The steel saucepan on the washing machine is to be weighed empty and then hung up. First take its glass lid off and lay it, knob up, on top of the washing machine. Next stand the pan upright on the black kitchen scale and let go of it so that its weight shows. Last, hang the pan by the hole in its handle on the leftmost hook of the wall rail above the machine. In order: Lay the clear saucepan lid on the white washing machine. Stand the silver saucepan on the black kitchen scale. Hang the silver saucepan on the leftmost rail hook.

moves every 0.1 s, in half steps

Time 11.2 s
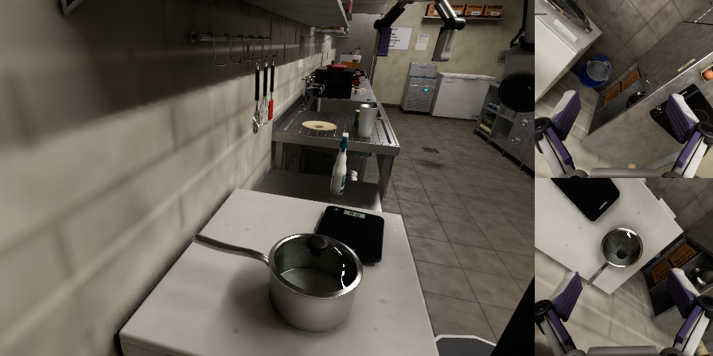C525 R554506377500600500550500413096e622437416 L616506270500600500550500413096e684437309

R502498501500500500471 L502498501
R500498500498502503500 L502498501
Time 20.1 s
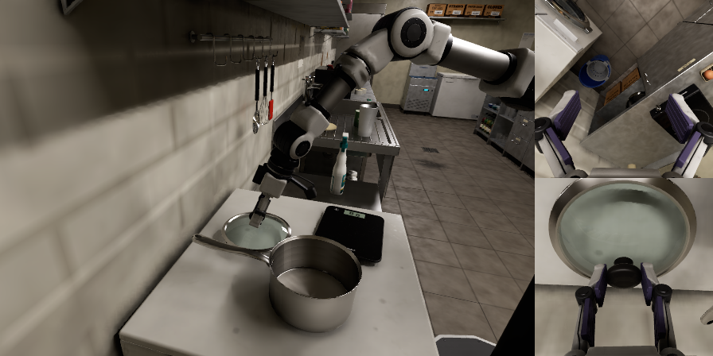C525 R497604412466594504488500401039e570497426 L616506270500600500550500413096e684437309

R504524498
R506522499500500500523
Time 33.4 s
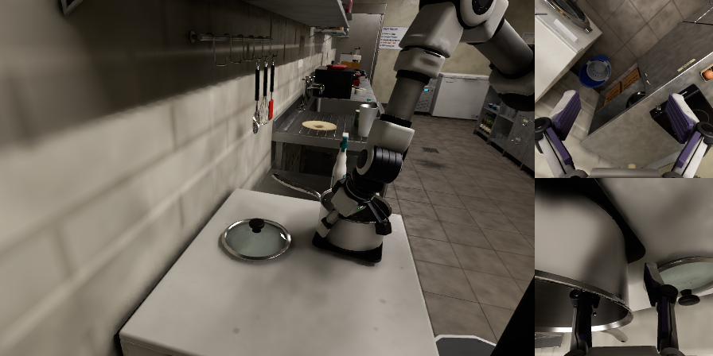C525 R542605405477591533418500443048e582482404 L616506270500600500550500413096e684437309

R488498526500540500500
R490498527500540500500
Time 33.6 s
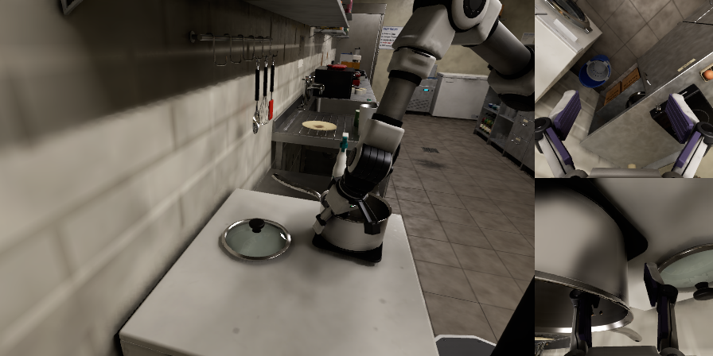C525 R541605408482592536411500455048e581483406 L616506270500600500550500413096e684437309

R491498526500540500500
R492498527502540501500
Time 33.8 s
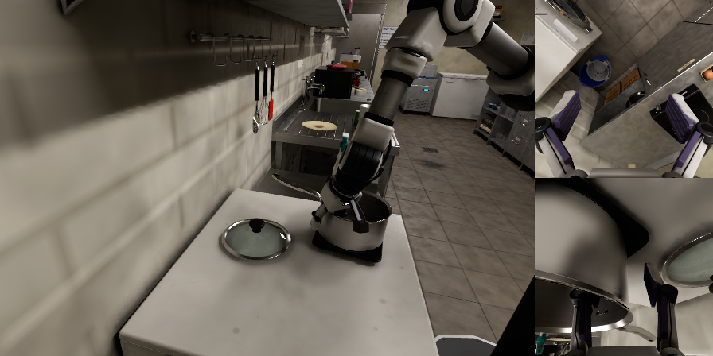C525 R540605410486592538406500465048e579485408 L616506270500600500550500413096e684437309

R495498526502536501500
R499498522502528501500
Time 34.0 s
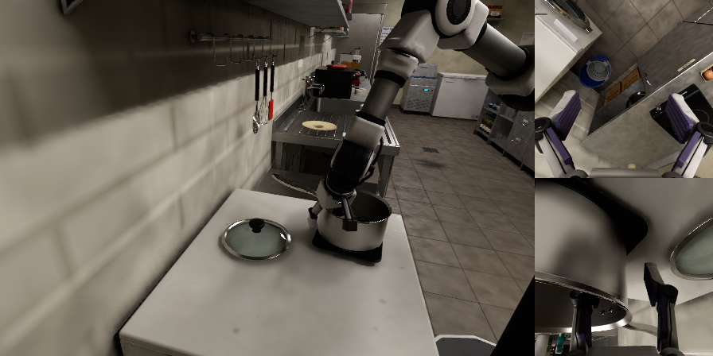C525 R539605413493591540402500481048e578486411 L616506270500600500550500413096e684437309

R499498514499520502500
R501498508500512500500
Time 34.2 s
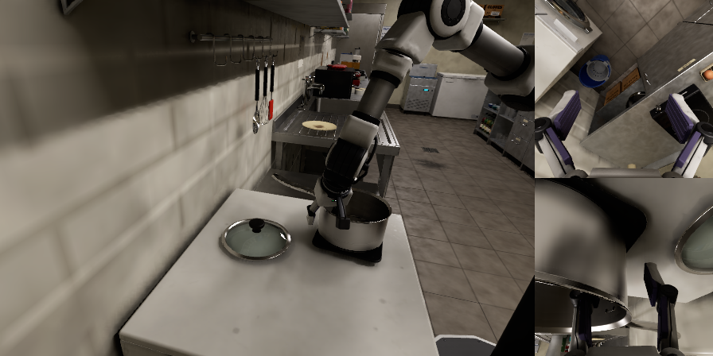C525 R539605415495591540401500489048e577487412 L616506270500600500550500413096e684437309

hold
hold
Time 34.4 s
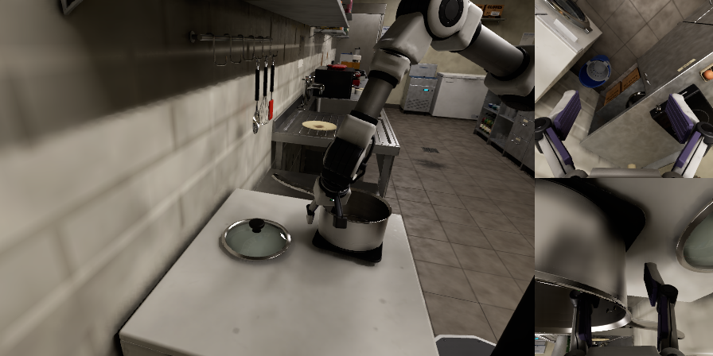C525 R539605415497591540400500491048e577487413 L616506270500600500550500413096e684437309

R503498500500500500460
R503498500500500500460
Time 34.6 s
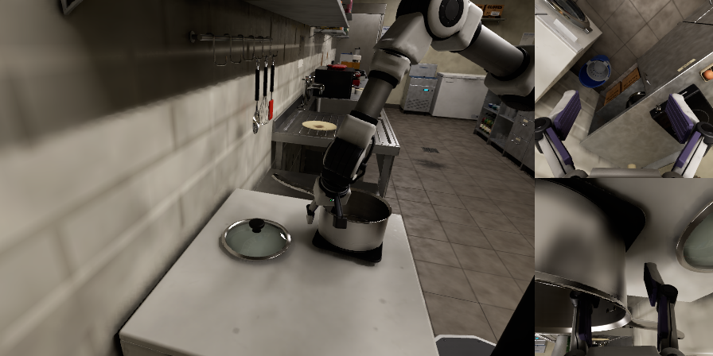C525 R539605415497591540400500491044e577487412 L616506270500600500550500413096e684437309

R503498500500500500460
R503498502500500503477
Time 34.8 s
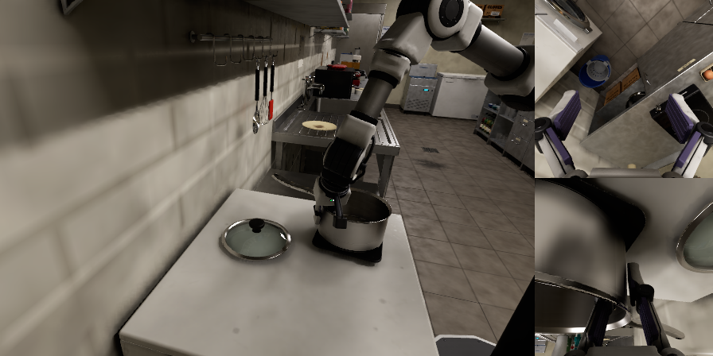C525 R539605415497591540400500491006e577487412 L616506270500600500550500413096e684437309

R503498502
hold
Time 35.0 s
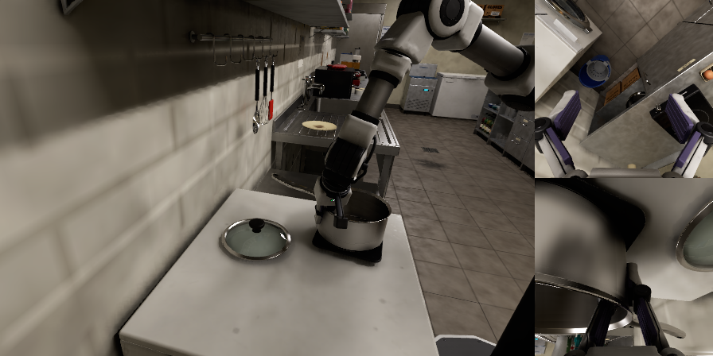C525 R539605415496591540400499491005e577487412 L616506270500600500550500413096e684437309

hold
hold
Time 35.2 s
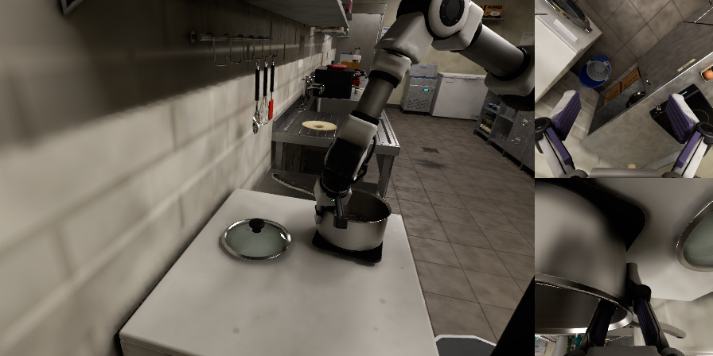C525 R539605415496591540400499491005e577487412 L616506270500600500550500413096e684437309

R502480501
R501460498
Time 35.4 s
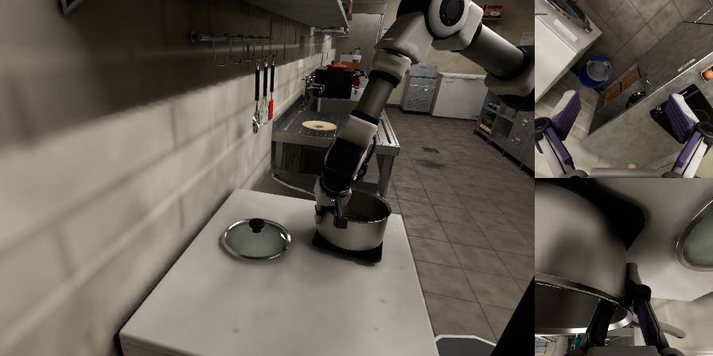C525 R539605415496591540400499491005e577486413 L616506270500600500550500413096e684437309

R498428496502496501500
R496404492505492504500 L507498500
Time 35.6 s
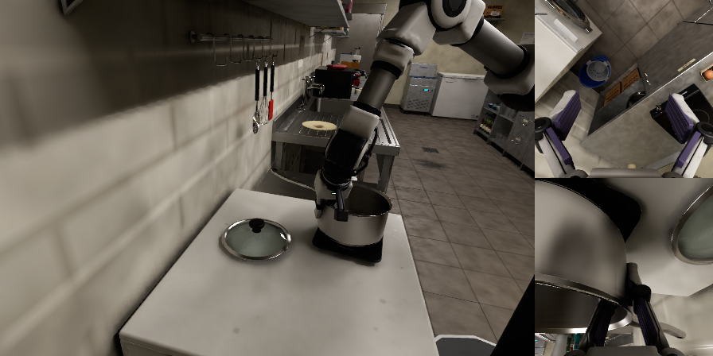C525 R538598415494591540401498490005e579481414 L616507270500600500550500413096e684437309

R491388486508488509500
R486386479509484514500
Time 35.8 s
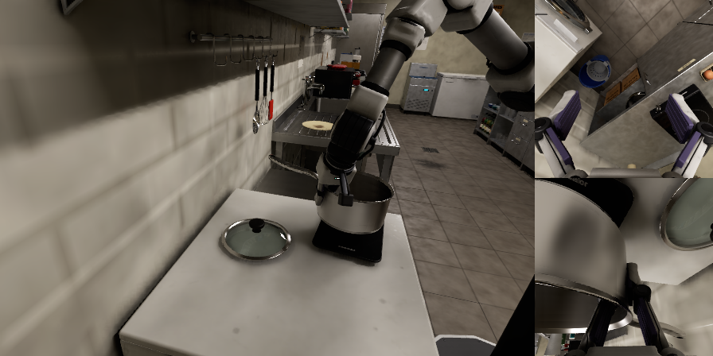C525 R537587414489590541401495486005e583473414 L616506270500600500550500413096e684437309

R478384476511480518500
R476384475511480518500
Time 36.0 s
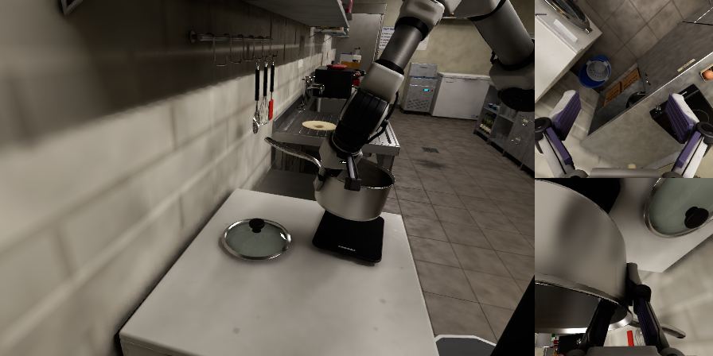C525 R534576411480588543403488478005e588466413 L616506270500600500550500413096e684437309

R478384476511480518500
R478384476510480517500
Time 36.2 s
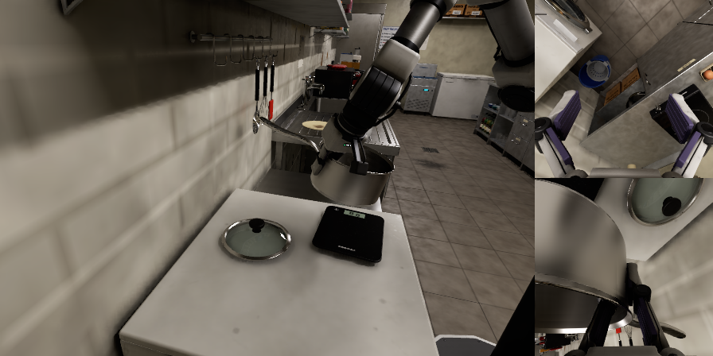C525 R532565409471585544406483471005e594460412 L616507270500600500550500413096e684437309

R478384476511480518500
R477384478511482518500
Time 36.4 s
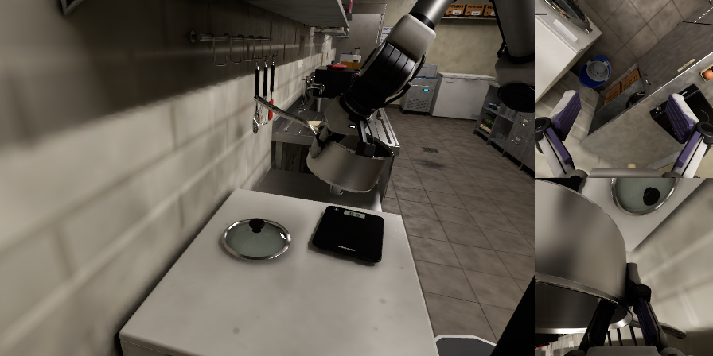C525 R530556407464582544409479465005e600454411 L616506270500600500550500413096e684437309

R470394483511484516500
R464408488508486513500
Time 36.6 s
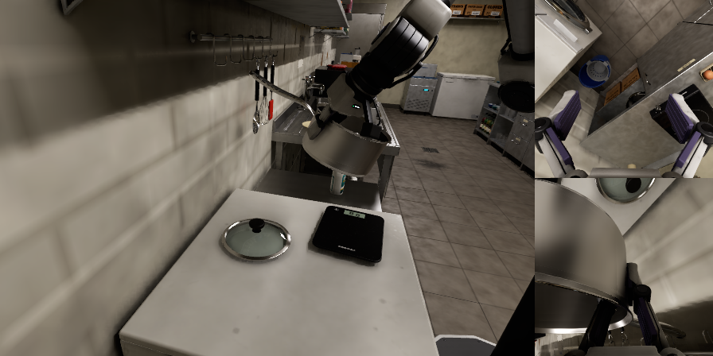C525 R526543404455577545413474457005e604450411 L616506270500600500550500413096e684437309

R461438498
R465464506
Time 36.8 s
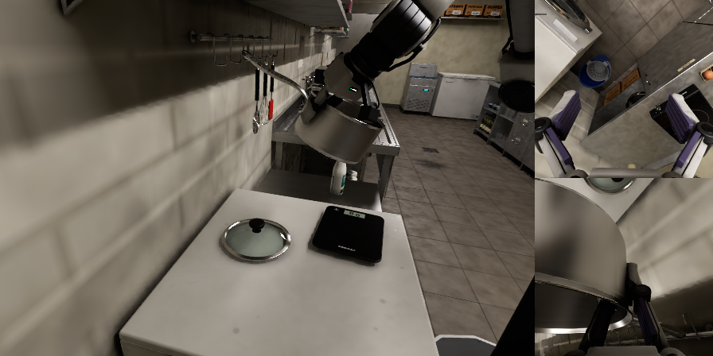C525 R522536404450575544416471454005e605449412 L616506269500600500550500413096e684437309

R480486507
hold
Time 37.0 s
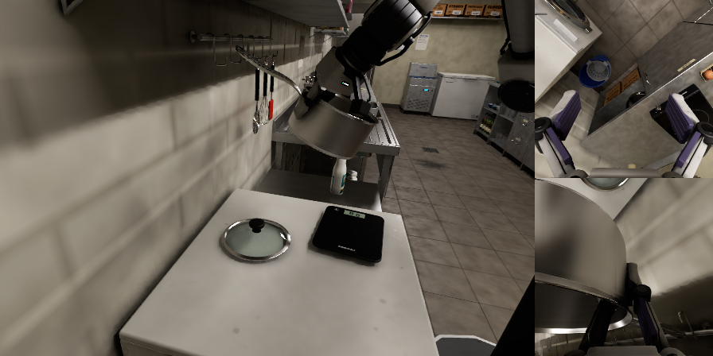C525 R519534404451575544416471454005e604450414 L616507270500600500550500413096e684437309

R504494501
hold
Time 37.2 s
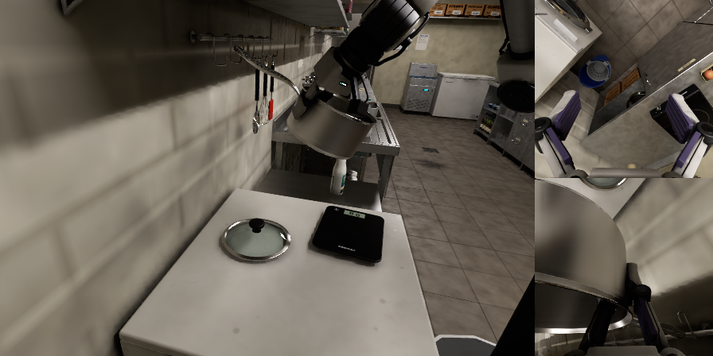C525 R518534405450575544416471454005e604450414 L616507270500600500550500413096e684437309

R507494500504500498500
hold
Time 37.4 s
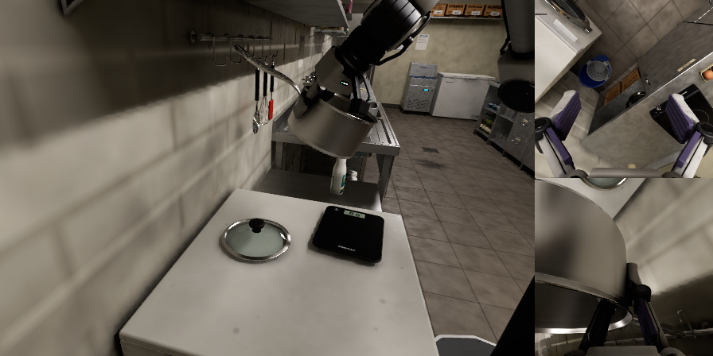C525 R519534405450575544416471454005e604450414 L616506270500600500550500413096e684437309

hold
R489494504
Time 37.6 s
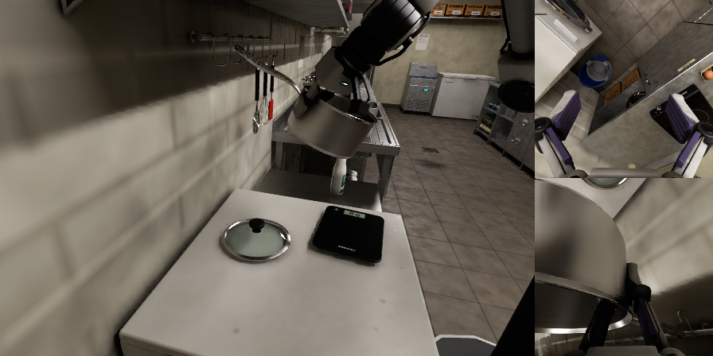C525 R519534405451575545416472454005e603450413 L616506270500600500550500413096e684437309

R477492508
R467494510
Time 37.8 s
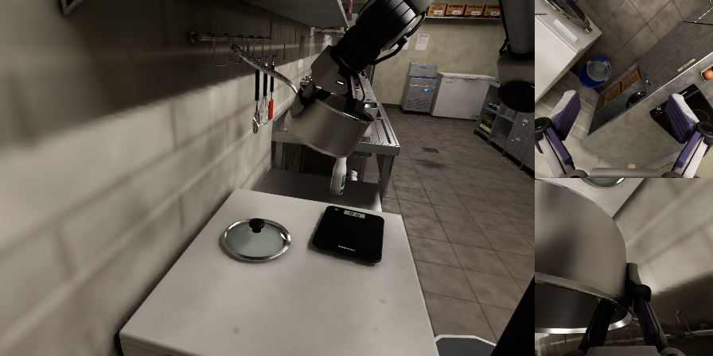C525 R517534405451575545416472454005e602451414 L616507270500600500550500413096e684437309

R470496510
R480500507
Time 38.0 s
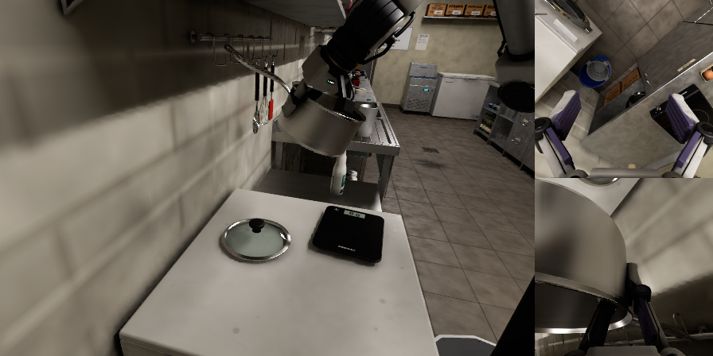C525 R512534406451575544416472454005e599453415 L616506270500600500550500413096e684437309

R492506504
R502510501
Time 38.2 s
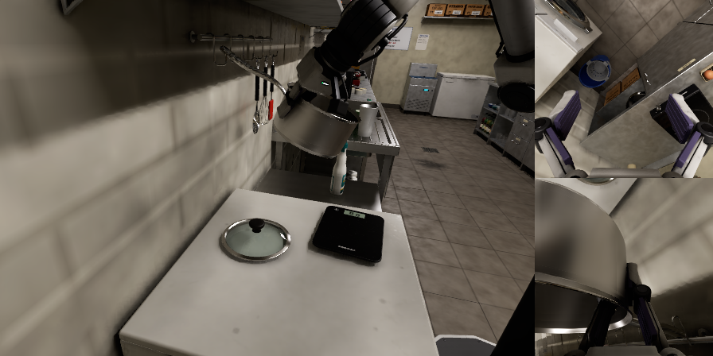C525 R511535407451575544416472454005e598454415 L616507270500600500550500413096e684437309

R506514499
R500524500503500502500
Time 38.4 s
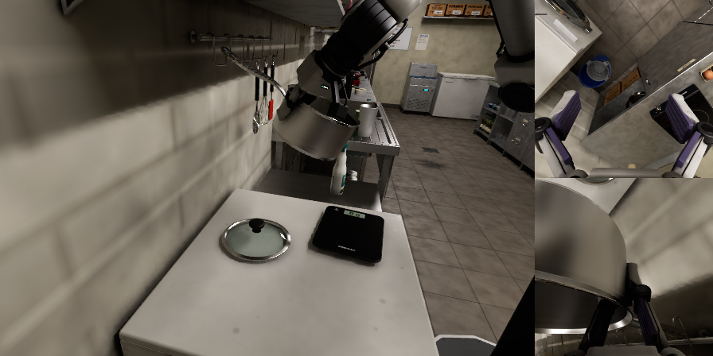C525 R511537407449574545416471454005e597455415 L616506270500600500550500413096e684437309

R493532502504500505500
R481540506506500515500
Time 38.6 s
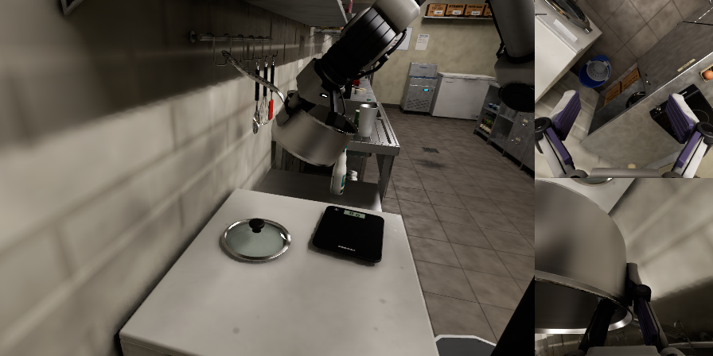C525 R510539407448572545417470454005e596457414 L617506270500600500550500413096e684437309

R473544510509498522500
R465548514510498527500
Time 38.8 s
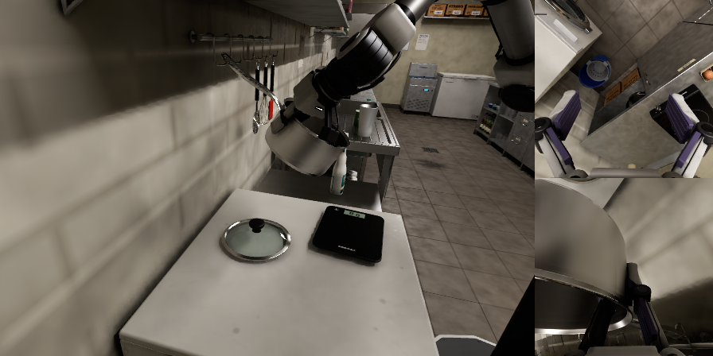C525 R507545407441565547420463453005e593460412 L616506269500600500550500413096e684437309

R458546516510500530500
R452542514512498534500
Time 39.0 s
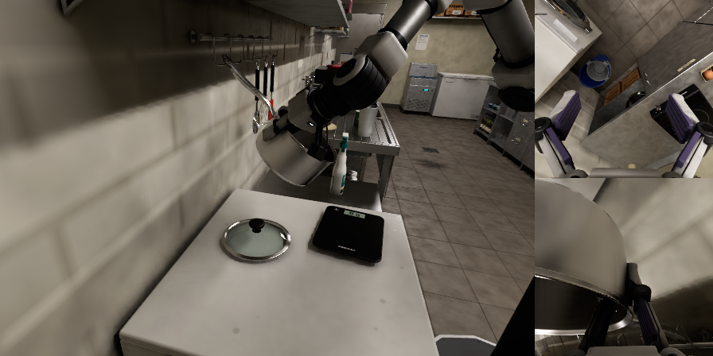C525 R502550409434556549425454452005e589466410 L616506270500600500550500413096e684437309

R450538513511498536500
R448534513512498534500
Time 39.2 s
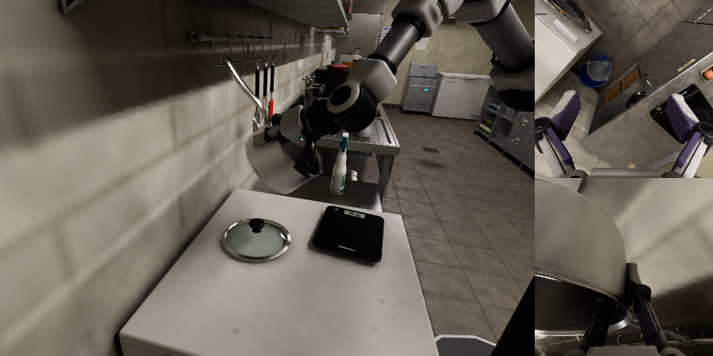C525 R498553410429548551430448451005e585472409 L616506270500600500550500413096e684437309

R438538516511496538500
R417544520513492542500
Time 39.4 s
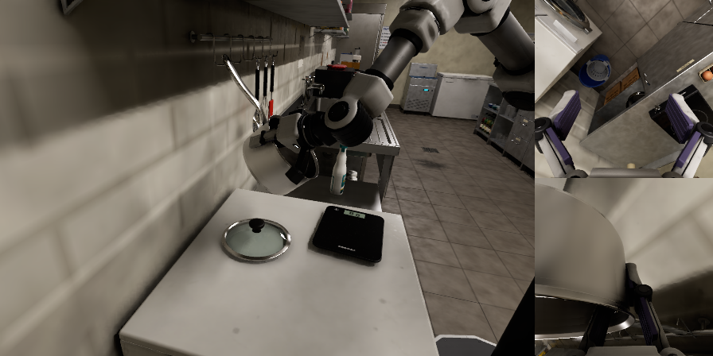C525 R496555411426539555434443451006e582480406 L618506269499600500550500413096e684437309

R402548527515490544500
R396542532513490542500 L478502509
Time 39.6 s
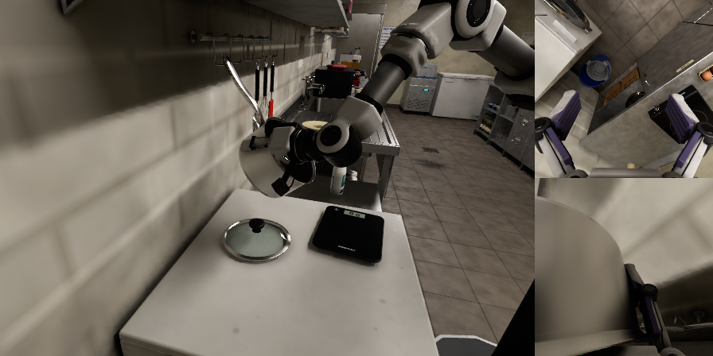C525 R491557411422526557442436449012e578490405 L619506268499600500550501414096e683438309

R487510508501500496500
hold
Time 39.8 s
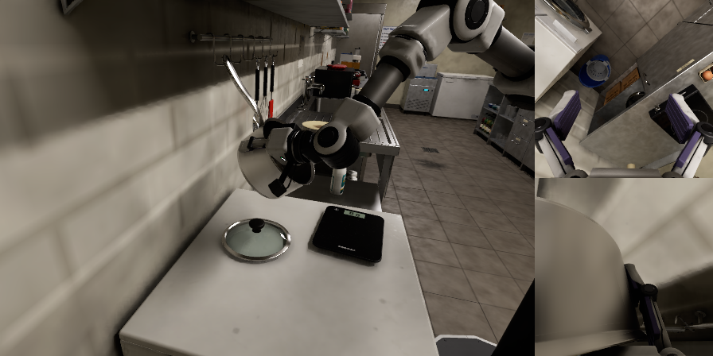C525 R490558410423526559441436451012e579488404 L618506269500600500550500413096e683438309

hold
R486512512 L500498503
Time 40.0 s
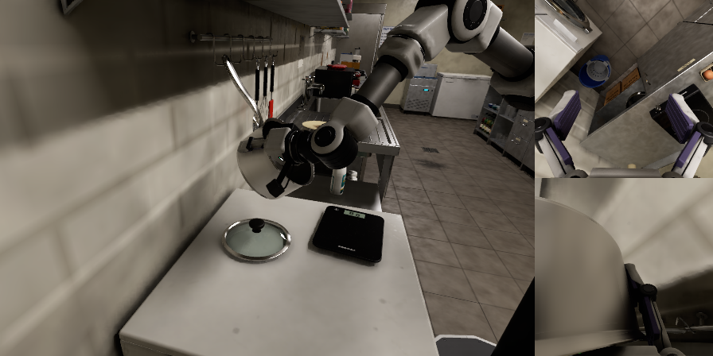C525 R489558411424526560440436452011e579488404 L616507269500600500550500413096e683438309

R486510512
hold
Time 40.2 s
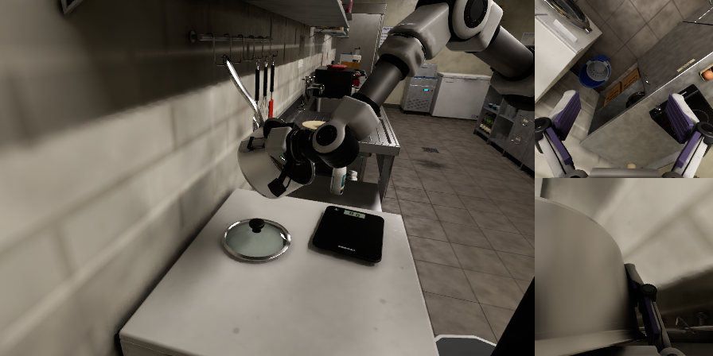C525 R490558411424527559440436451011e579488404 L618506269500600500550500413096e683438308

R484510511 L494500505
R487508510
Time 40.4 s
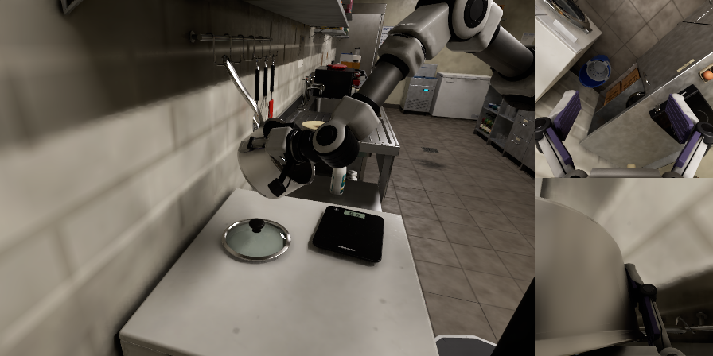C525 R490558411424527559440436451011e580487404 L618506269500600500550500413096e683438308

hold
R490506510
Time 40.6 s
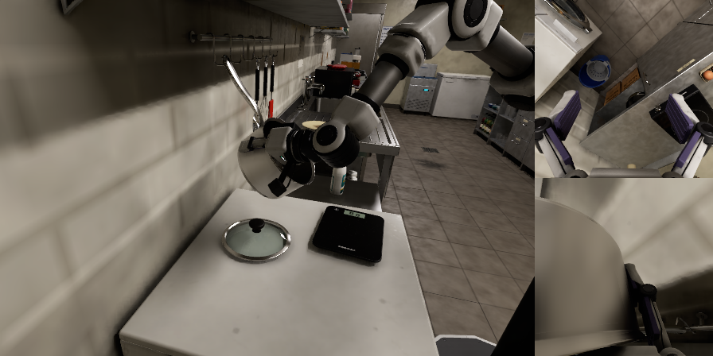C525 R490558411424527559440436451011e580487404 L617507269500600500550500413096e683438308

R491506508
R493504510
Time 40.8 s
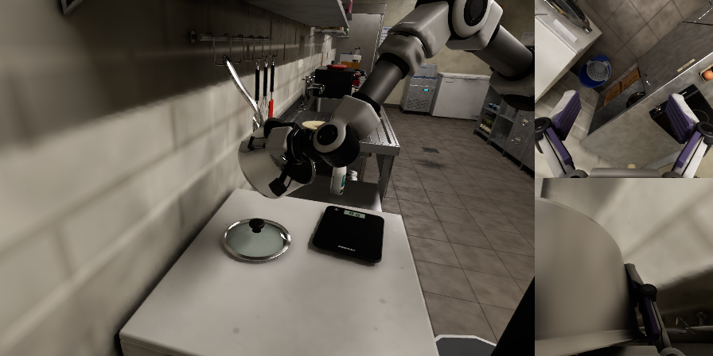C525 R490558411423527558440436451011e580487404 L617507269500600500550500413096e684438308

R494504508 L498498503
R494502508
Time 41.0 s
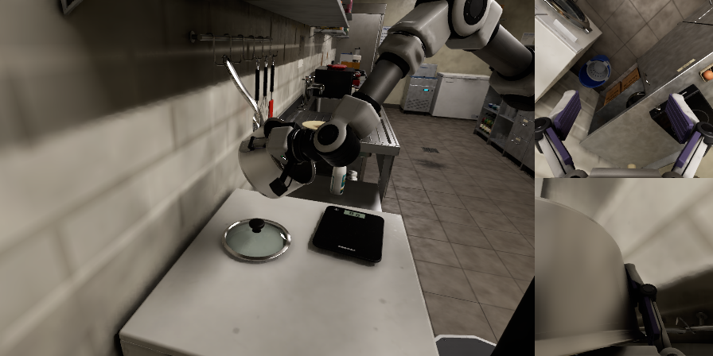C525 R490558411423527558440436451011e580486404 L617507269500600500550500413096e684438308

R495502506
R495502506505498504500
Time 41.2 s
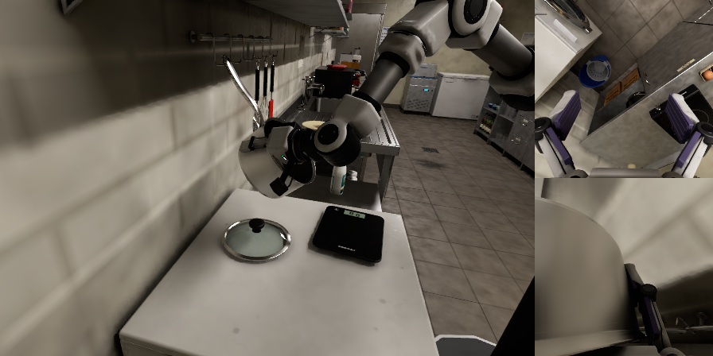C525 R490558411423528558440436451011e580486404 L617507269500600500550500413096e684438308

R495502506504506495500
R495502506502512487500
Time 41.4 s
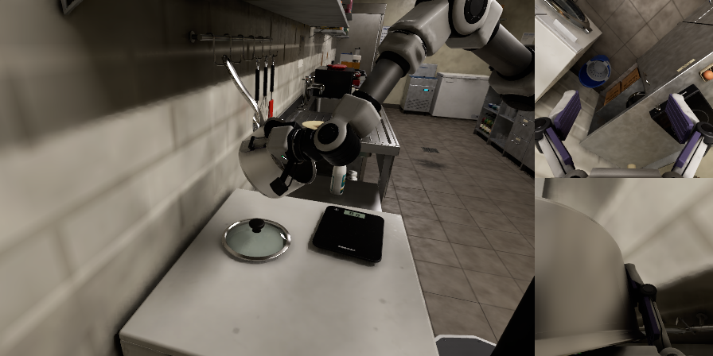C525 R490558410425529559438438452011e580486404 L617507269500600500550500413096e684437308

R500500507500514483500
R508496503498510479500
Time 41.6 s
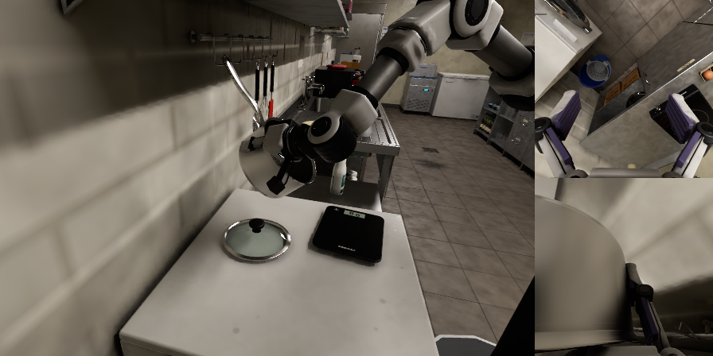C525 R491558411431535564431442458006e581486403 L617507269500600500550500413096e684437308

R522486497498502476500
R538478496493496472500
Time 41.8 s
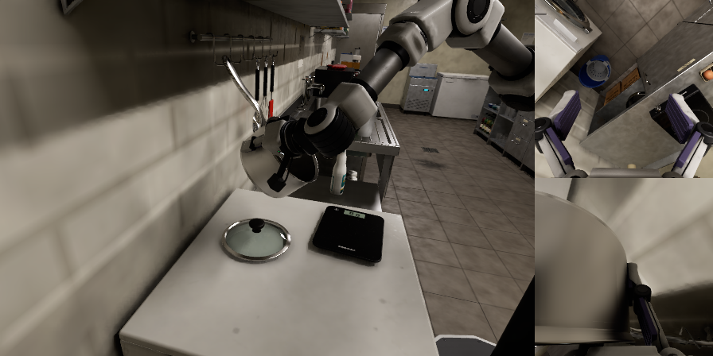C525 R492558410435540565426446459005e582484403 L616507269500600500550500413096e684437309

R551468496492492471500
R555460494490492470500
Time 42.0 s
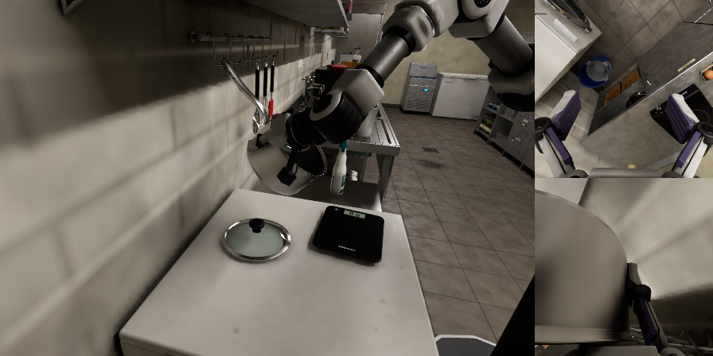C525 R496556410438549561422453459005e584477405 L616507269500600500550500413096e684437309

R549462494490496470500
R536468495494498475500
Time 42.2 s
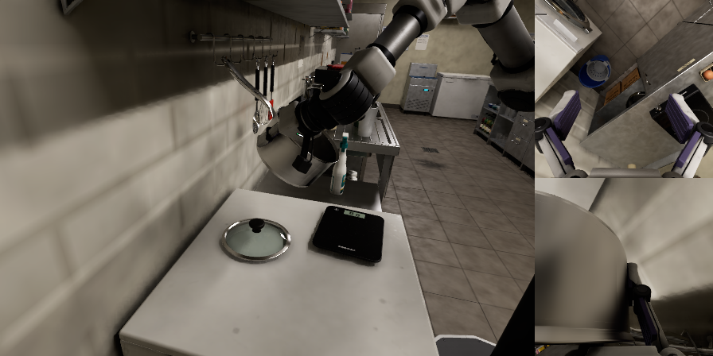C525 R501552409442558558418460459005e587471407 L617506270500600500550500413096e685437309

R521480498496500485500
hold
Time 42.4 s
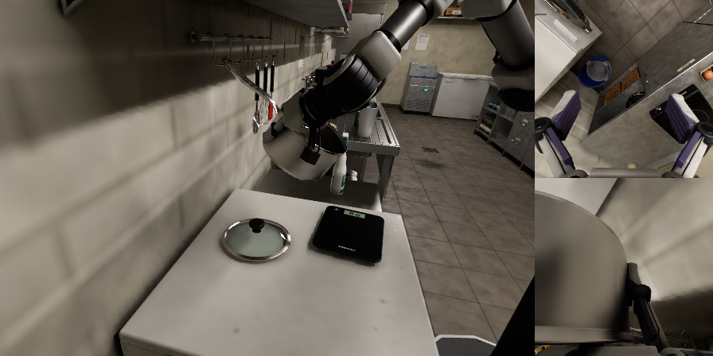C525 R503550408445561557417464459005e589468408 L617506269500600500550500413096e684437309

hold
hold
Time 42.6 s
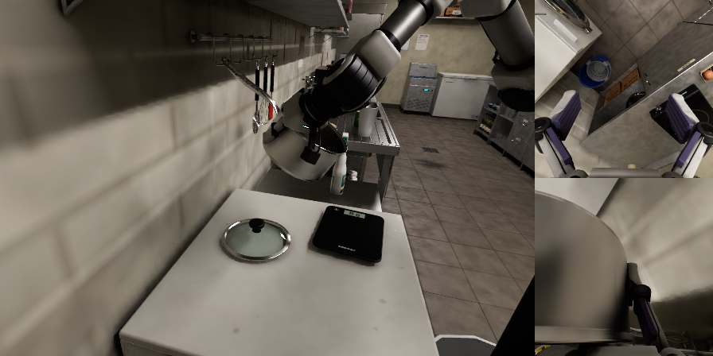C525 R503550408446562557416464459005e589468408 L616507269500600500550500413096e684437309

hold
R494502505502500507500
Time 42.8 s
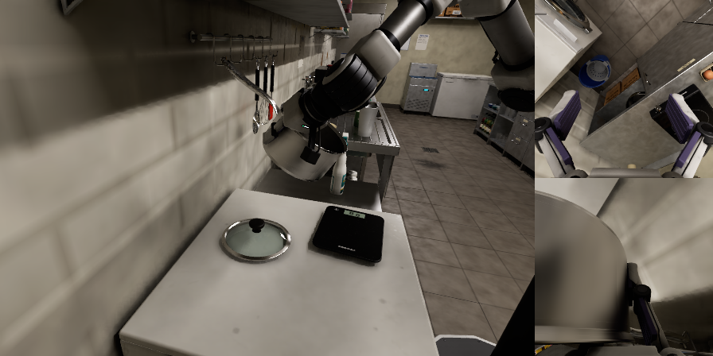C525 R503550408446562557416464459005e589468408 L616507269500600500550500413096e684437309

R478514509505498516500
R463524512508498526500
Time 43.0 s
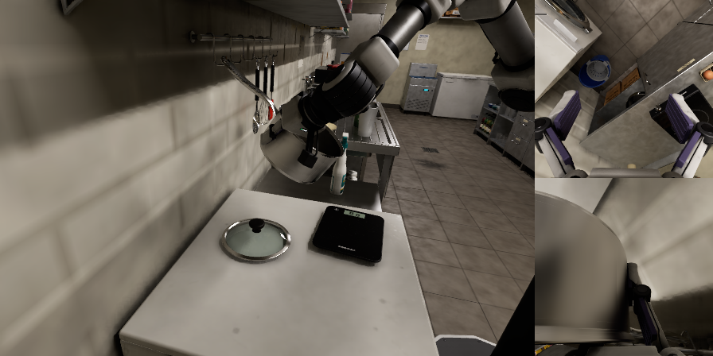C525 R501552409441558557419460458005e587470407 L617506269500600500550500413096e684437309

R454528515509498532500
R448528519510498533500
